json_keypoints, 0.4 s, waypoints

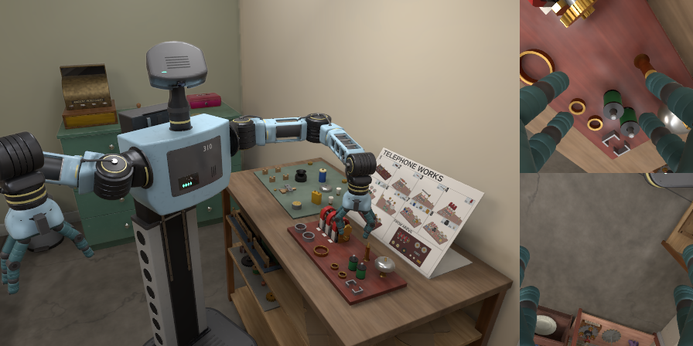R 250 -460 311, -1 1 -100, 0 100 1, 112, tips 19 -66 131, 19 66 131, -19 66 131, -19 -66 131. L 497 292 124, 1 0 -100, 91 42 1, 57, tips 19 37 131, 19 -36 132, -19 -36 131, -19 36 131. Base. Camera 904 -580 735, -62 67 -41, 74 67 -1
{"right": {"points": [250.8, -461.2, 430.9, 250.2, -526.0, 310.3, 250.1, -394.3, 311.5], "thumb": [18.6, -65.9, 131.1], "index": [18.6, 65.7, 131.2], "middle": [-18.6, 65.7, 131.2], "ring": [-18.6, -65.7, 131.2]}, "left": {"points": [496.3, 291.6, 244.5, 532.3, 308.1, 124.8, 462.5, 275.6, 124.1], "thumb": [18.6, 37.3, 131.5], "index": [18.6, -36.0, 131.6], "middle": [-18.6, -35.7, 131.5], "ring": [-18.6, 35.7, 131.4]}, "base": [0.0, 0.0, 0.000]}

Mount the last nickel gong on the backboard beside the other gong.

{"right": {"points": [250.2, -460.1, 431.4, 249.8, -525.1, 310.9, 249.7, -393.4, 311.8], "thumb": [18.6, -65.8, 131.2]}, "left": {"points": [390.6, 413.5, 252.5, 426.1, 434.1, 132.4, 354.3, 393.8, 132.5], "thumb": [18.6, 39.4, 131.3], "index": [18.6, -39.2, 131.4], "middle": [-18.6, -38.8, 131.3], "ring": [-18.6, 38.9, 131.3]}}
